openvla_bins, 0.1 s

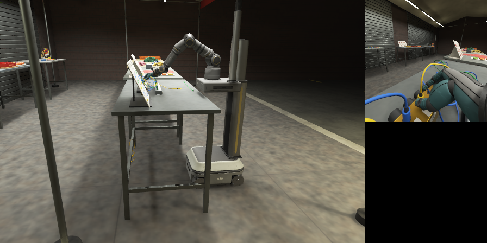R -338 -357 2045, -71 71 5, -38 -44 81, 13, tips 12 21 105, 13 57 106, 6 36 61. Base. Camera 1203, 2 -95 -31

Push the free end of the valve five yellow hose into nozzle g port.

132 124 128 128 128 128 45 128 129 128 128 128 128 128 128 128 128 128 128
